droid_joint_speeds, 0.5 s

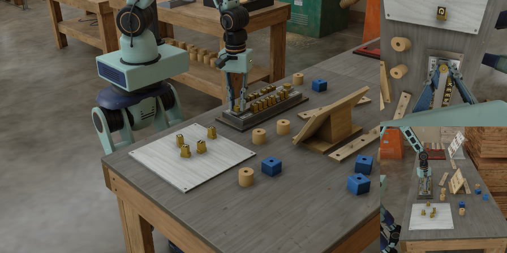R joints -37 26 -20 126 17 30 70, 392 130 63, 1 0 -100, -91 -41 -1, 26. Torso joints 400. Base. Camera 1372 -797 704, -71 53 -47, 62 78 -7

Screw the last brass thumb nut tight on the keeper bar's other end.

[-0.43, 0.10, -0.50, 0.00, 0.42, 0.10, 1.65, 0.84, 0.000, 0.000, 0.000, 0.000]
